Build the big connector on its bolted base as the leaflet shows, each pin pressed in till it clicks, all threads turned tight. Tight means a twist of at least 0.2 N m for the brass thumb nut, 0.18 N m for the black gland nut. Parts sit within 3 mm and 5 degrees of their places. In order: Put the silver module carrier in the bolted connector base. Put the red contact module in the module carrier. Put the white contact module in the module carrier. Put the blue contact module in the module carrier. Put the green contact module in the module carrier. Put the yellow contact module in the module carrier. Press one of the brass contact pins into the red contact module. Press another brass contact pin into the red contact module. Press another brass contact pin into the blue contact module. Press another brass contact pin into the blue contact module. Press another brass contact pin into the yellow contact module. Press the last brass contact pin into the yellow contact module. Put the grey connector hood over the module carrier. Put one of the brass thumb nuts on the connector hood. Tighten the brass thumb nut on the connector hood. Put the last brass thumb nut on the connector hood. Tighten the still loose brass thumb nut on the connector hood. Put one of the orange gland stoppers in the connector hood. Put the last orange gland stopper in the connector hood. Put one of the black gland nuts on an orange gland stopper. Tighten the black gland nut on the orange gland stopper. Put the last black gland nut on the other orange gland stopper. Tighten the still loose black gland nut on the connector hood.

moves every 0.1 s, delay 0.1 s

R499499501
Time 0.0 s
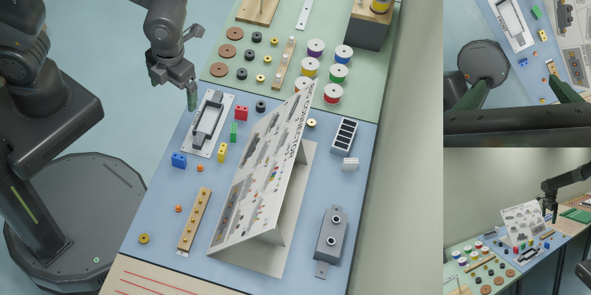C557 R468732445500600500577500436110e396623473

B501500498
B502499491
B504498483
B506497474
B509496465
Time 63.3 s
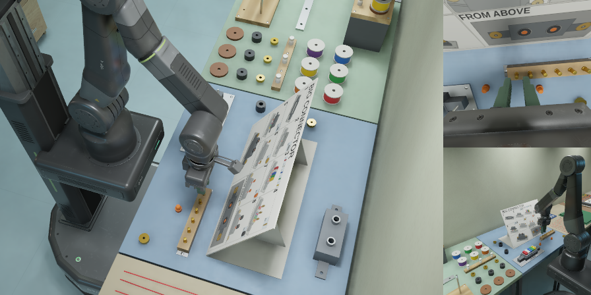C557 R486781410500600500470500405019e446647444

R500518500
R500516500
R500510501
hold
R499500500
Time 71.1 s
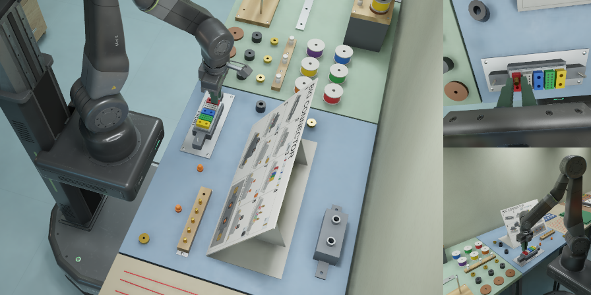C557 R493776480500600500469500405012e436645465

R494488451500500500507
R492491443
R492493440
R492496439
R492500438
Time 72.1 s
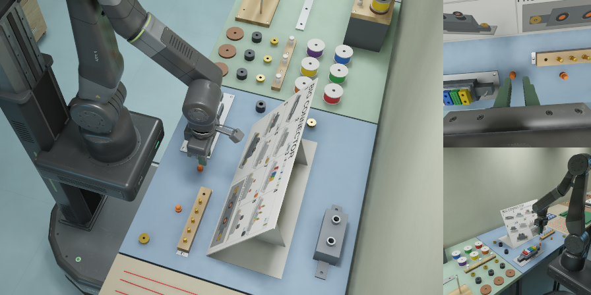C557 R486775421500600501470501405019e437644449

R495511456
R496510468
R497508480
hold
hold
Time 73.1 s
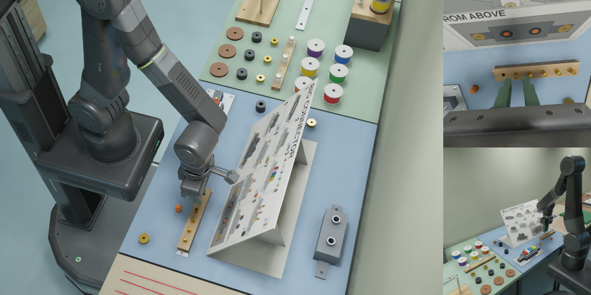C557 R484780403500600500470500405019e446647441

R500518501
R500517501
R500511501
R499504500
hold
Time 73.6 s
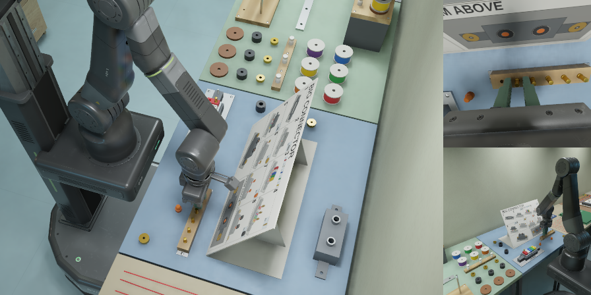C557 R484788403500600500470500405019e452649437

R500499500500500500481
hold
hold
hold
hold
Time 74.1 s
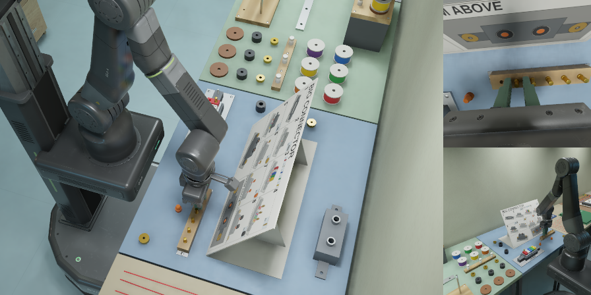C557 R484788403500600500470500405007e452650437

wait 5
R499499501
hold
R499500501
hold
hold
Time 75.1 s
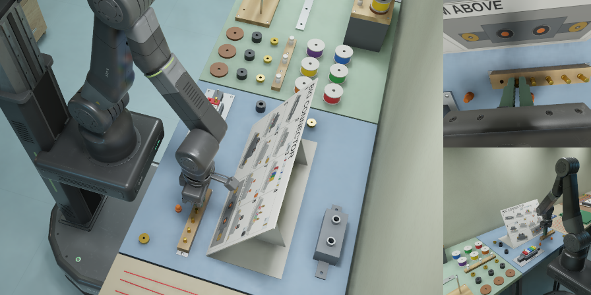C557 R484788403500600500470500404006e452649437

R499489501
R499479502
R499475505
R500478511
R502482528
R503487545
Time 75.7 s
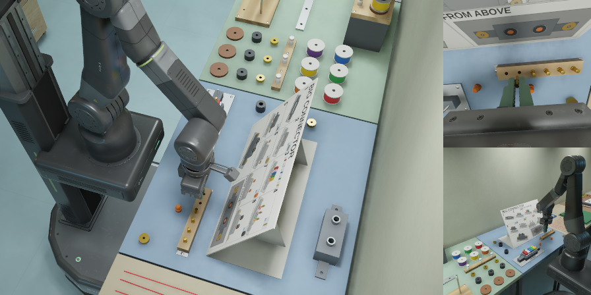C557 R484778407500600500470500405006e440645445

R503490556
R504491560
R504492561
R504492561
R503493561
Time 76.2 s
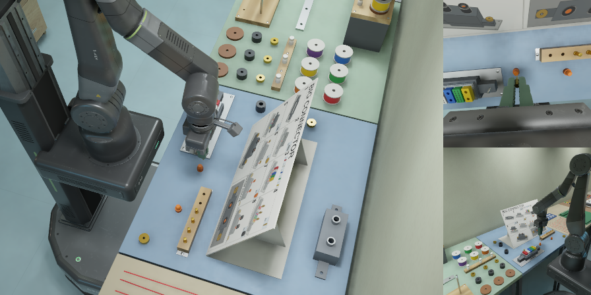C557 R486773437500600499470499405006e428643455

R503494561501501500500
R504494561
R504494559
R503496550
R503497541
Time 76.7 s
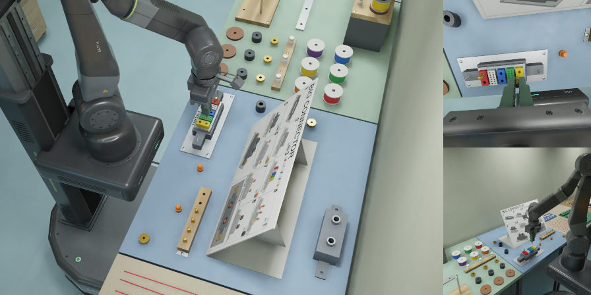C557 R487769469500600499469499405006e426643458

R503499531
R502500524
R501504516
R501508510
R501511505
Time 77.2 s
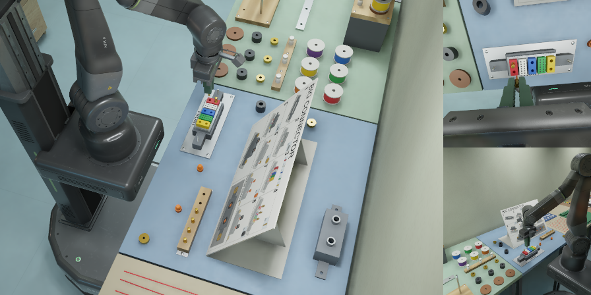C557 R488770482500600500469500405006e429643462

R500512502
R499508500
R500503499
hold
hold
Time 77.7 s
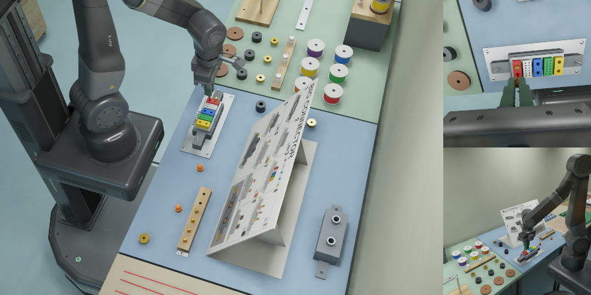C557 R488774483500600500469500405006e433644465

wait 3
R500499499
hold
R500500499
hold
hold
R500501499
R500503499
R500504499
R500505499
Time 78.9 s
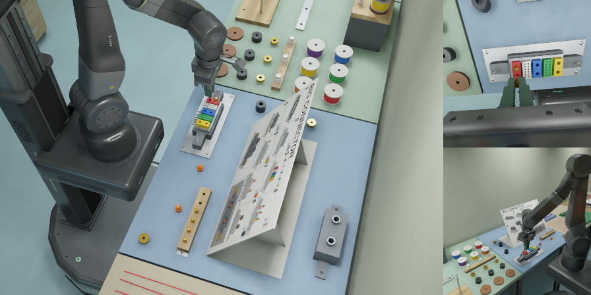C557 R488775483500600500469500405006e434644465

R499506500
R499506500
R500505499
R500505499
R500506499
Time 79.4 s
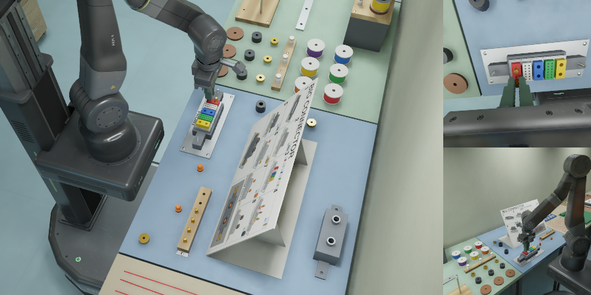C557 R488778483500600500470500405006e436645467

R500507499
R500507499
R500507500
R500508499
R500508499
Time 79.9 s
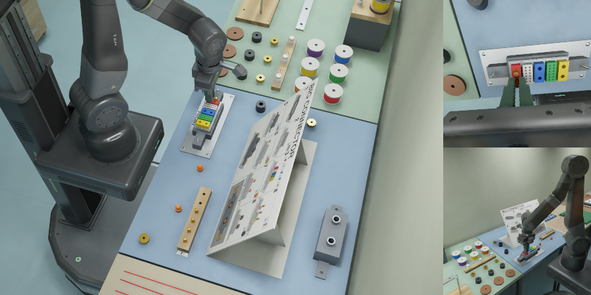C557 R488780483500600500469500405006e439645469

hold
R499504499
R500502499
R500499499
R500498500
hold
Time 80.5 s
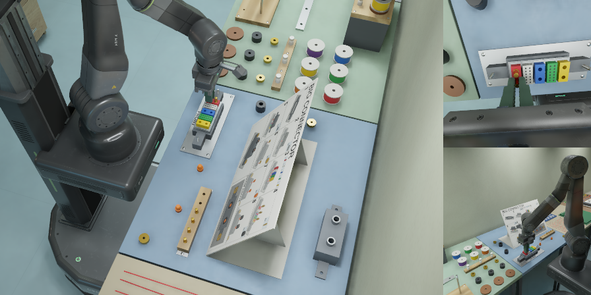C557 R488780483500600500469500405006e438645468

hold
R499499499
hold
R500500499
R500502500
R500502500500500500510
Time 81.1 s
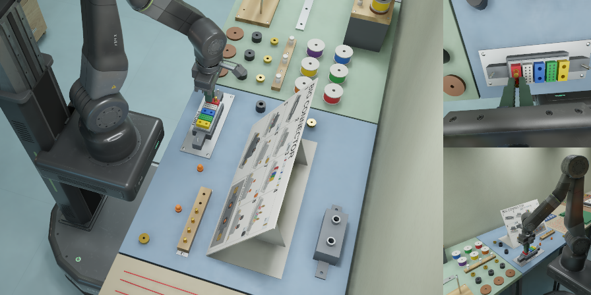C557 R488780483500600500470500405006e438645468

R500501499500500500506
hold
hold
R499495499
R499484496
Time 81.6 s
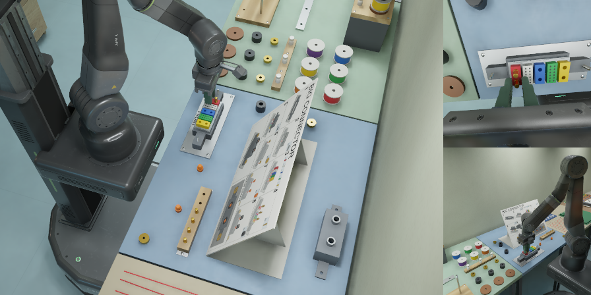C557 R488781483500600500469500405016e438645468

R498478484
R496482462
R495488445500500500507
R495491437
R494493435
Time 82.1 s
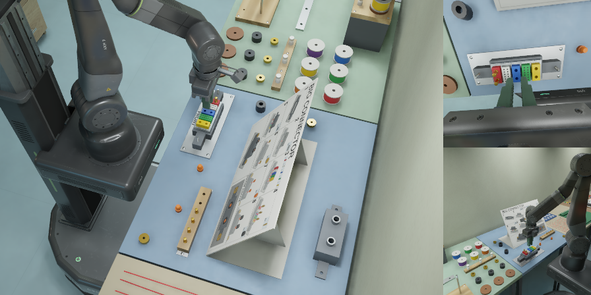C557 R487772465500600501469501405012e426643458

R494496434499499500500
R494500434
R495507434
R495512434
R495513434
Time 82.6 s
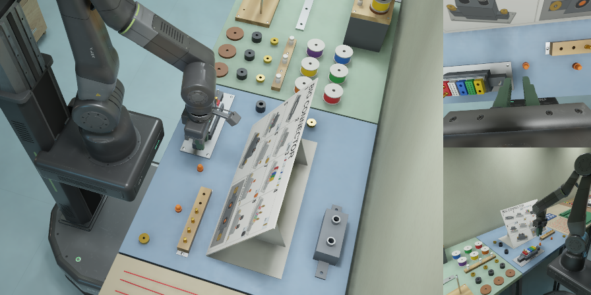C557 R484772430500600501470501405019e431643452

R495512436
R495511441
R496511450
R497510463
R498508478
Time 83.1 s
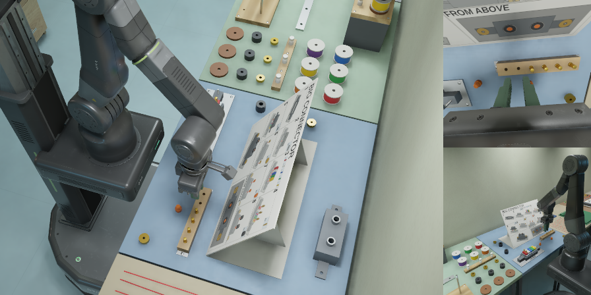C557 R482778400500600501470501405019e444647440

R499504491
R500501498
hold
hold
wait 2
R500500501
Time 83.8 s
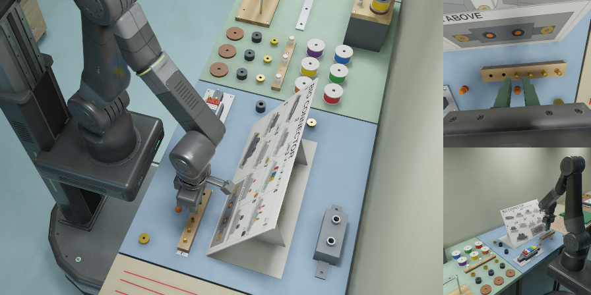C557 R482780396500600500470500405019e445647438

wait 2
R500507501
R500515501
R500518501
R499516501
R499510501
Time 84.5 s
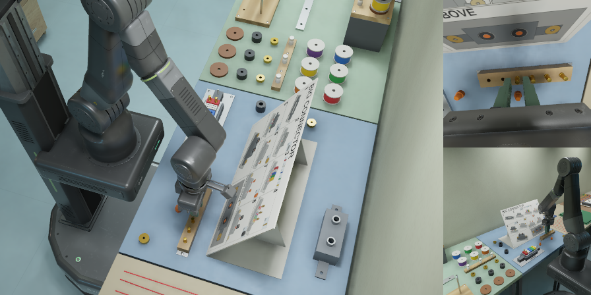C557 R482787397500600500470500405019e451650435

hold
hold
R500500501500500500481
hold
hold
R499499500
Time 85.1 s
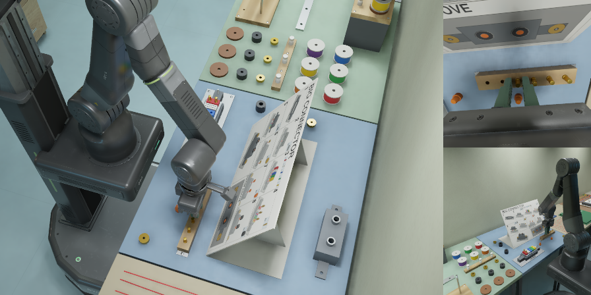C557 R482788397500600500470500405007e452650434

hold
hold
hold
R500489501
R500479502
R500475506
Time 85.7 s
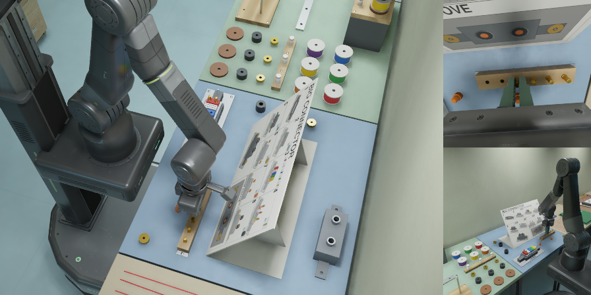C557 R482785397500600500470500405006e448648436

R501478513
R503483530
R505487548
R506489559
R507491562
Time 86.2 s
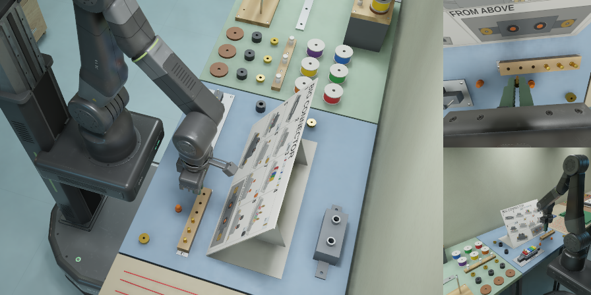C557 R483775412499600500470499405006e436644449

R507493562
R507494563
R507496563501501500500
R506498563
R506499560
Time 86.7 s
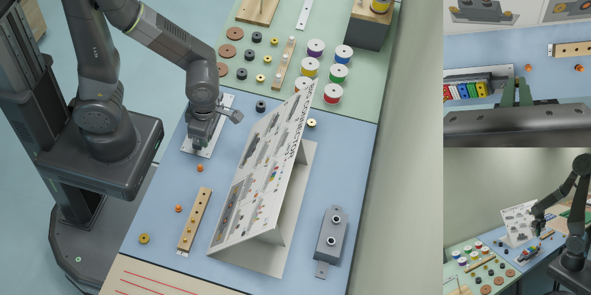C557 R487772446500600499469499405006e428643456

R506499555
R505500545
R503502533
R502505521
R502507513
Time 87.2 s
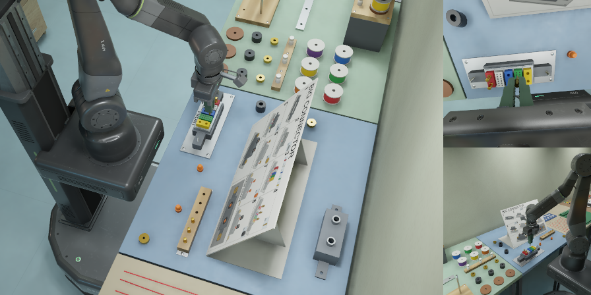C557 R489772469500600499470499405006e430643460

R501505506
hold
hold
hold
R500500500
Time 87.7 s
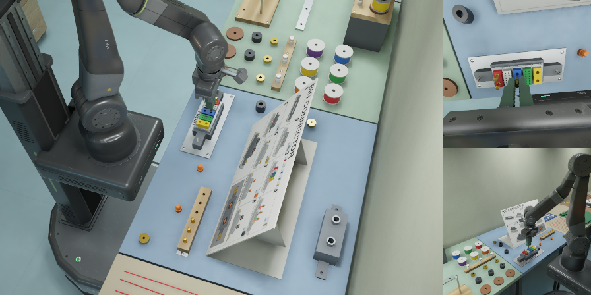C557 R489774472500600500469500405006e432644462

hold
R500501500
R500503499
R500504499
R501505500
R500506500
R500506500
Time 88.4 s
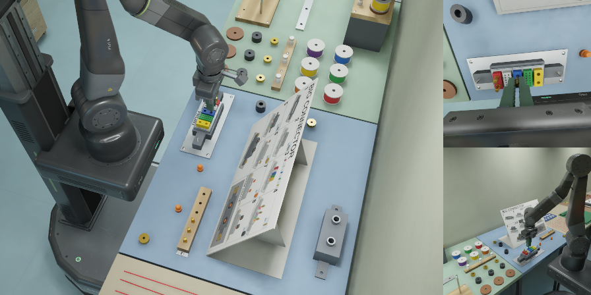C557 R489777472499600500469500405006e435644463

R500505500
R500505500
R500506499
R500507499
R500507500
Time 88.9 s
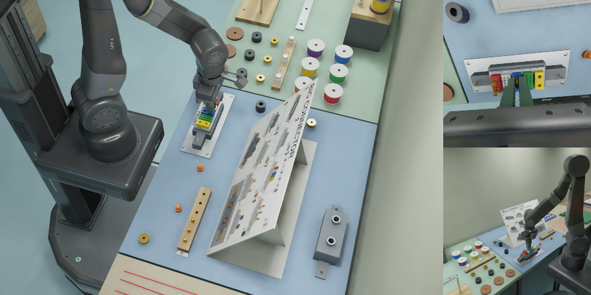C557 R489779472499600500469500405006e437645464

R500506500
R500508500
R500508500
hold
R499503500
R499501500
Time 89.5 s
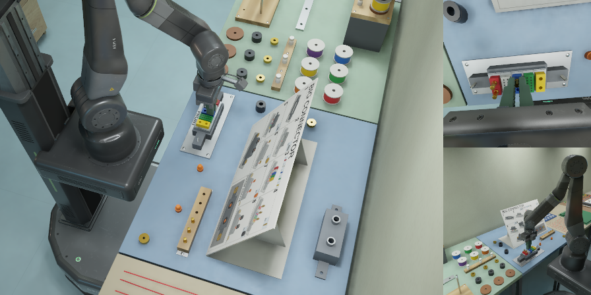C557 R489781472500600500469500405006e439645465

R500499500
R500498500
hold
R499498500
hold
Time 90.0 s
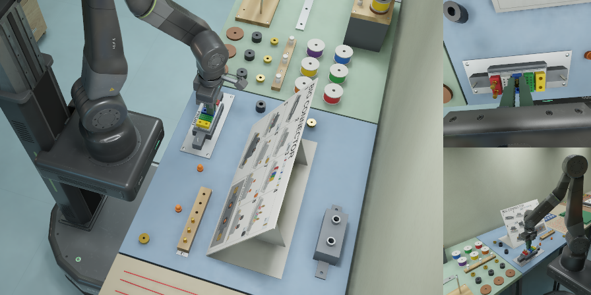C557 R489780472500600500469500405006e438645465

hold
hold
R500500499
hold
hold
hold
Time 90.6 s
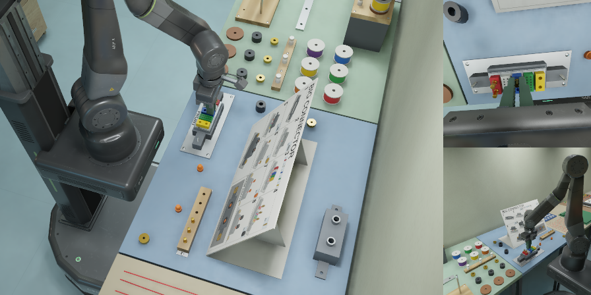C557 R489780472500600500469500405006e438645465

R499501499
R499502499500500500510
R499501500500500500506
R500500500
hold
R500498499
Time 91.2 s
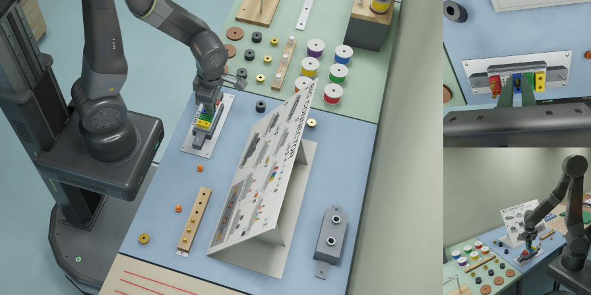C557 R489781472500600500469500405012e439645465

R499489497
R498480492
R496480474
R494486455500500500507
R492490443
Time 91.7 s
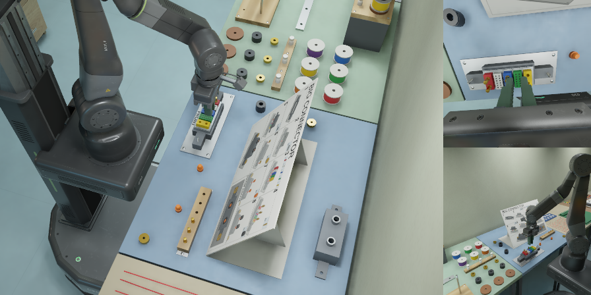C557 R488773461500600500469500405012e429643458

R491492438
R491495437
R491498437
R492504437
R493510436
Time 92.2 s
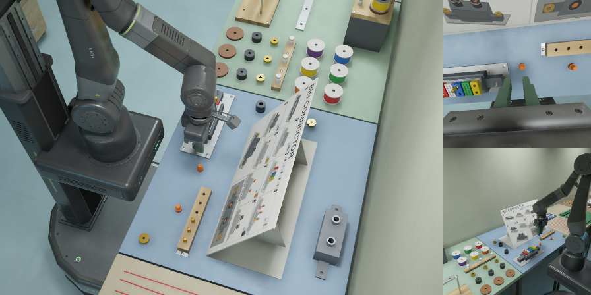C557 R484771428500600501470501405019e428643453

R493513436499499500500
R492512438
R492511442
R493511449
R495511461
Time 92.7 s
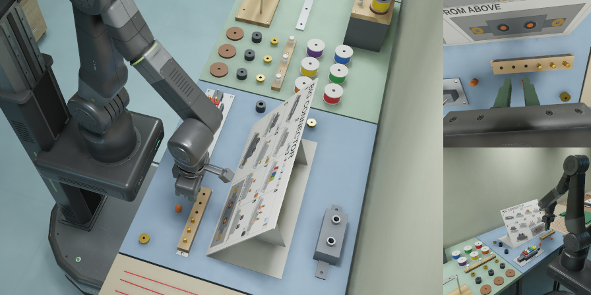C557 R480777397500600501470501405019e442646440

R497509473
R498506486
hold
R500500501499500500500
hold
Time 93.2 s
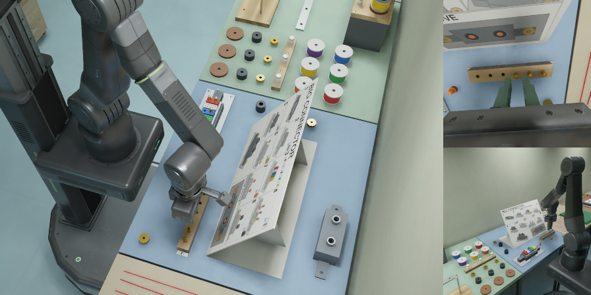C557 R479780389500600501470501405019e446648434

R500501501
R500507501
R501514501
R501518501
R500517501
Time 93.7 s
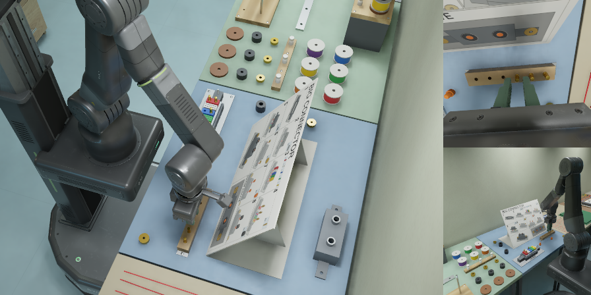C557 R480785390500600500470500404019e450650432

R499510501
hold
hold
R499499500500500500481
hold
hold
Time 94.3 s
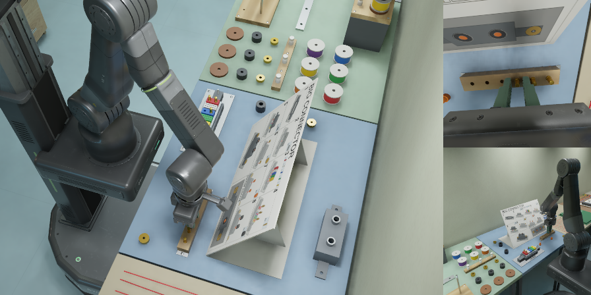C557 R479788390500600500470500405019e452651430

R500500501
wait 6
R500500501
hold
hold
hold
R500490501
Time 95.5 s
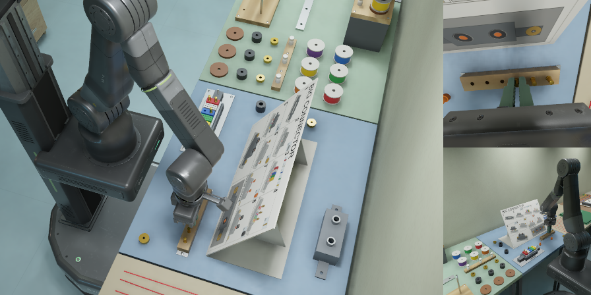C557 R480788390500600500470500405006e452651430

R500479502
R500475506
R500478514
R502483530
R503488547
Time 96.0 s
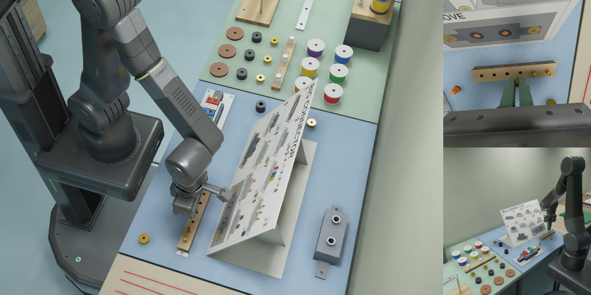C557 R480778394500600500470500405006e442646440

R504490558
R504491561
R504491562
R504492562
R504493562501501499500
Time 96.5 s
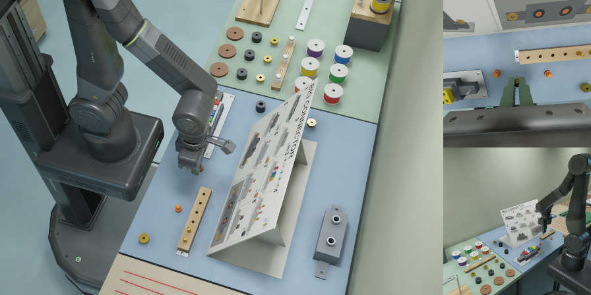C557 R482773425500600499470499405006e428643453

R504493562
R505493563501500500500
R505494561
R504495553
R503497544
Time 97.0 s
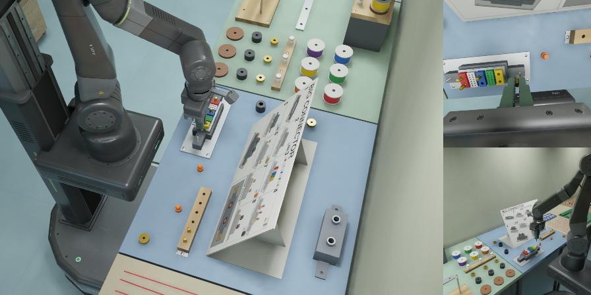C557 R484769458500600499470499405006e421643456

R503499534
R503500526
R502504518
R501508512
R500512506
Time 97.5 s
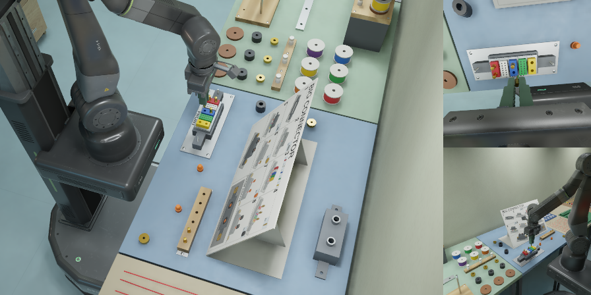C557 R485770473500600499470499405006e425643459

R500512501
R500508499
hold
R500500500
hold
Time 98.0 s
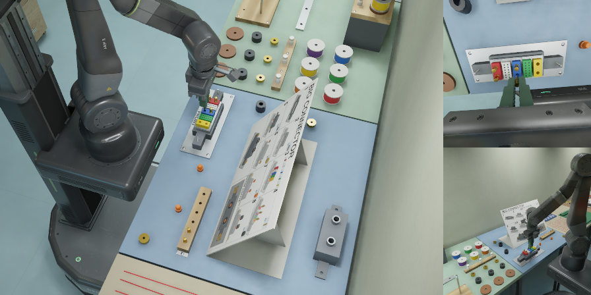C557 R485774473500600500470500405006e429643461

hold
hold
R500500499
hold
hold
R500499499
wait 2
R500501500
R500503500
R500504500
R500505499
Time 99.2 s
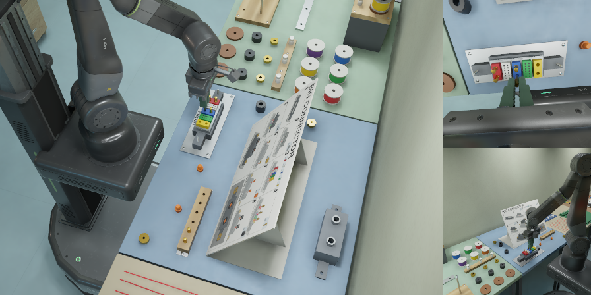C557 R485775473500600500470500405006e430643461

R500506499
R500506500
R499505500
R499505499
R499506499
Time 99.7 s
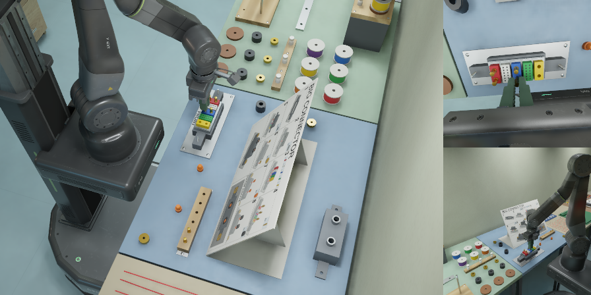C557 R485778473500600500470500405006e432644463

R500507500
R500507500
R499507499
R499508499
R500508500
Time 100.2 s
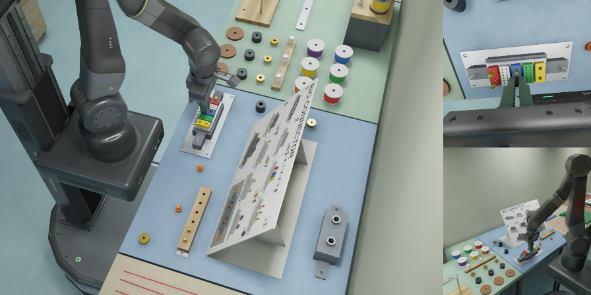C557 R485780473500600500470500405006e435644464

hold
R500504500
R500502499
R500499499
R499498500
hold
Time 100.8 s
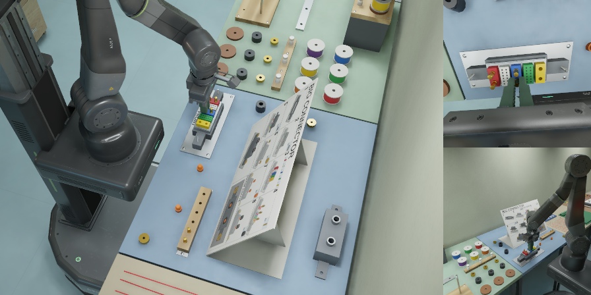C557 R485780473500600500470500405006e435644464

R500499500
hold
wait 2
R500501499
R500502499500500500510
R500501500500500500506
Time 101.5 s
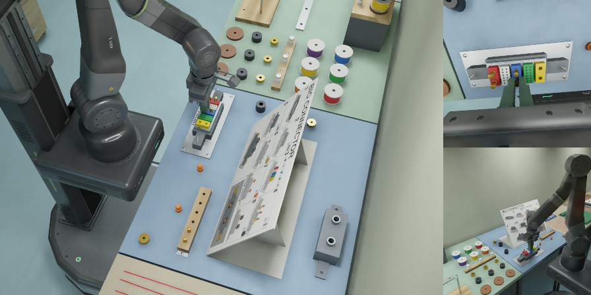C557 R485780473500600500470500405006e435644464

hold
hold
R499498499
R499490498
R499481493
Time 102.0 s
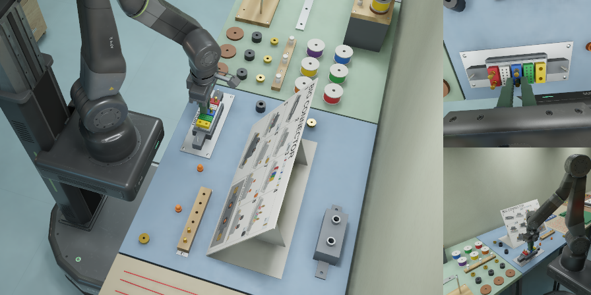C557 R485780473500600500470500405012e433644463

R498481476
R495487458500500501507
R494491446
R494492441
R494493439500500500500
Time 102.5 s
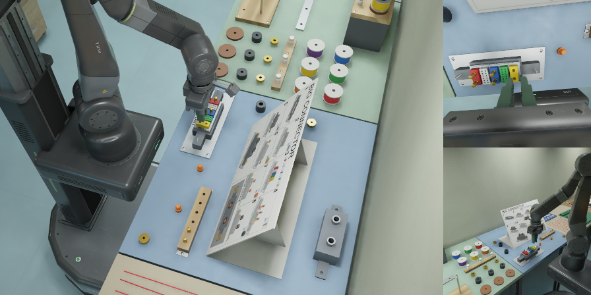C557 R483772454499600501470500405012e423643456

R494495439
R494500440
R494505440
R495509440
R495510439498500500500
